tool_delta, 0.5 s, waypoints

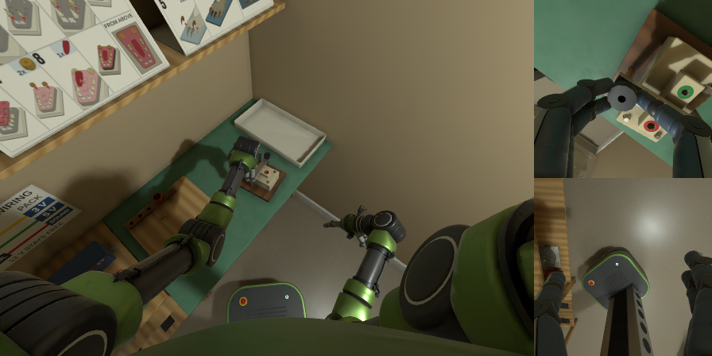R 303 863 253, 3 100 6, 89 0 -46, 126, tips 0 -75 146, 12 74 147, -12 74 147. L -67 840 506, -3 99 -16, 11 16 98, 23, tips 0 22 145, 12 -19 146, -12 -18 146. Base. Camera 970, 0 86 51, 100 0 0

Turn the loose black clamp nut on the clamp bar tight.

R500500500500500500500 L500501500499495483499t500501500i500499500m500499500 B500500500
